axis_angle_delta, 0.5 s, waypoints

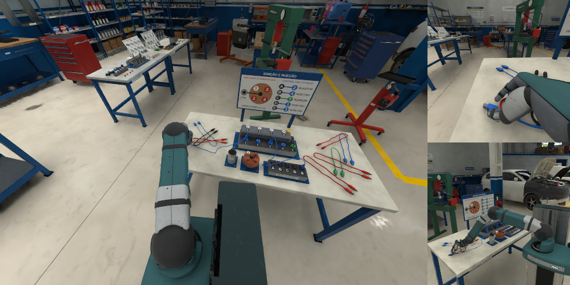R 248 -732 834, 57 -31 -76, -49 -87 0, 11, tips 15 28 125, 16 65 125, 6 43 74. Base. Head -85 45. Camera -53 92 1628, 6 -71 -71, -100 -9 0

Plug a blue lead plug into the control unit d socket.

position: 0.3 -0.3 -1.8; rotation: -0.90 0.05 -0.43 0.1; gripper: 1.1; thumb: 0.0 0.0 0.0; index: 0.0 0.0 -0.1; middle: 0.0 0.0 0.0
base: 0.0 0.0 0.0
head: -0.1 0.0
